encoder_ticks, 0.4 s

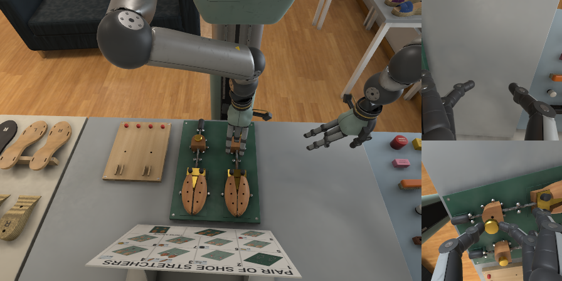R joints 87 3 -118 116 -66 -15 -150, 308 11 90, 0 1 -100, 99 -16 0, 22, tips 0 -21 144, 23 79 145, 0 19 146, -23 77 146. L joints 101 66 -125 127 -66 -11 58, 373 325 137, 0 0 -100, -2 100 0, 62, tips 0 41 145, 23 -102 129, 0 -39 146, -23 -102 129. Torso joints 903. Base. Camera 814 -42 775, -57 -5 -82, -5 100 -2
3034,2080,710,3373,1300,1876,344,22,0,-21,144,23,79,145,0,19,146,-23,77,146,3193,2800,621,3488,1293,1919,2706,62,0,41,145,23,-102,129,0,-39,146,-23,-102,129,903,0,0,2048

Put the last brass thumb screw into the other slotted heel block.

3034,2083,709,3376,1301,1874,343,8,0,-9,140,23,78,145,0,0,139,-23,77,146,3193,2800,621,3488,1293,1919,2705,63,0,41,145,23,-103,129,0,-39,147,-23,-102,130,903,0,0,2048
